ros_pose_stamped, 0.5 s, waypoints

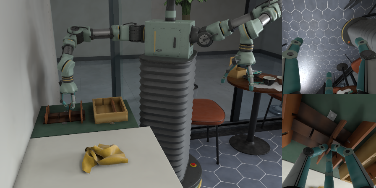R 473 -448 62, 0 0 -100, -53 85 0, 6, tips 0 -12 148, 8 6 148, -9 6 148. L 346 428 263, 0 0 -100, 0 -100 0, 142, tips 0 82 147, 71 -41 147, -71 -41 147. Base. Camera 1609 361 641, -89 -30 -35, -33 95 0
right_pose: {position: {x: 0.4730, y: -0.4481, z: 0.0622}, orientation: {x: -0.273, y: 0.962, z: 0.000, w: 0.002}}
right_gripper: {position: 0.0062}
right_thumb: {thumb_x: 0.0000, thumb_y: -0.0121, thumb_z: 0.1477}
right_index: {index_x: 0.0083, index_y: 0.0059, index_z: 0.1476}
right_middle: {middle_x: -0.0093, middle_y: 0.0060, middle_z: 0.1476}
left_pose: {position: {x: 0.3456, y: 0.4277, z: 0.2627}, orientation: {x: 1.000, y: 0.000, z: -0.001, w: 0.000}}
left_gripper: {position: 0.1421}
left_thumb: {thumb_x: 0.0000, thumb_y: 0.0820, thumb_z: 0.1466}
left_index: {index_x: 0.0711, index_y: -0.0411, index_z: 0.1465}
left_middle: {middle_x: -0.0711, middle_y: -0.0410, middle_z: 0.1465}
base: {forward: 0.0000, left: 0.0000, turn_left: 0.000}

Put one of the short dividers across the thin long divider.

right_pose: {position: {x: 0.4730, y: -0.4481, z: 0.0872}, orientation: {x: -0.273, y: 0.962, z: 0.000, w: 0.002}}
right_gripper: {position: 0.0199}
right_thumb: {thumb_x: 0.0000, thumb_y: 0.0131, thumb_z: 0.1319}
right_index: {index_x: -0.0179, index_y: -0.0110, index_z: 0.1255}
right_middle: {middle_x: 0.0187, middle_y: -0.0110, middle_z: 0.1250}
left_pose: {position: {x: 0.3457, y: 0.4279, z: 0.2628}, orientation: {x: 1.000, y: 0.001, z: 0.000, w: 0.000}}
base: {forward: -0.0001, left: 0.0000, turn_left: 0.001}
